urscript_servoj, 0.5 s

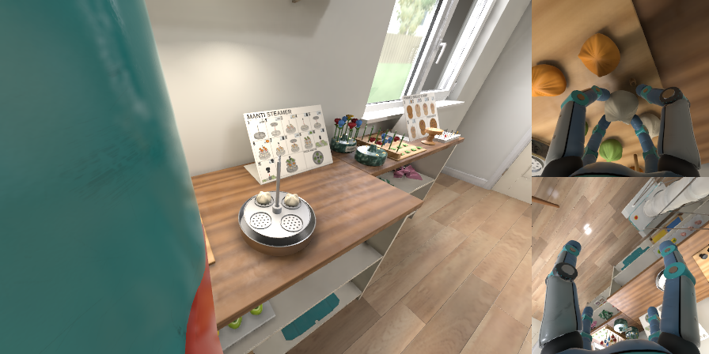R joints 92 33 -49 93 98 -115 -8, 412 -73 505, 0 0 -100, 0 100 0, 126, tips 0 -73 123, 72 0 123, 0 72 123, -72 0 123. L joints -38 -2 97 83 -145 90 84, -302 543 46, 0 0 -100, -96 -27 0, 51, tips 0 37 123, 28 0 123, 0 -28 123, -28 0 123. Torso joints 612. Base. Head 60 32. Camera 120 78 428, 42 73 -53, 87 -50 0
servoj([1.6024, 0.5692, -0.8484, 1.6222, 1.7145, -2.0012, -0.1422]) # right
rq_move(0) # right
set_thumb([0.000, -0.073, 0.123]) # right
set_index([0.072, 0.000, 0.123]) # right
set_middle([0.000, 0.072, 0.123]) # right
set_ring([-0.072, 0.000, 0.123]) # right
servoj([-0.6617, -0.0321, 1.6861, 1.4406, -2.5233, 1.5661, 1.4690]) # left
rq_move(151) # left
set_thumb([0.000, 0.037, 0.123]) # left
set_index([0.028, 0.000, 0.123]) # left
set_middle([0.000, -0.028, 0.123]) # left
set_ring([-0.028, 0.000, 0.123]) # left
set_torso([0.612])
set_base([0.000, 0.000, 0.0000])
set_head([1.0476, 0.5573])

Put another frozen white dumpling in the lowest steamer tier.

servoj([-0.7149, -0.0219, 1.5205, 1.6762, -2.4622, 1.6715, 1.4357]) # left
rq_move(156) # left
set_thumb([0.000, 0.036, 0.123]) # left
set_index([0.026, 0.001, 0.122]) # left
set_middle([0.000, -0.026, 0.122]) # left
set_ring([-0.025, 0.000, 0.123]) # left
set_head([1.0456, 0.5575])
